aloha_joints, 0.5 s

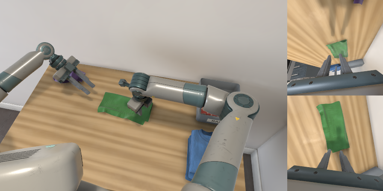R joints 84 21 -93 110 -110 87 23, 573 -28 104, 21 0 -98, 90 -39 19, 37. L joints 51 50 -47 87 109 -83 106, 609 252 116, -8 -72 -69, 99 -15 4, 34. Torso joints 714. Base. Camera 55 -149 961, 57 13 -81, 26 -97 2
[0.885, 0.875, -0.821, 1.512, 1.899, -1.440, 1.852, 0.26, 1.460, 0.373, -1.628, 1.925, -1.917, 1.512, 0.397, 0.29, 0.714, 0.000, 0.000, 0.000]

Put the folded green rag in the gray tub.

[1.100, 0.786, -0.951, 1.367, 1.682, -1.633, 1.837, 0.27, 1.454, 0.270, -1.570, 1.750, -1.820, 1.545, 0.674, 0.33, 0.713, 0.000, 0.000, 0.000]
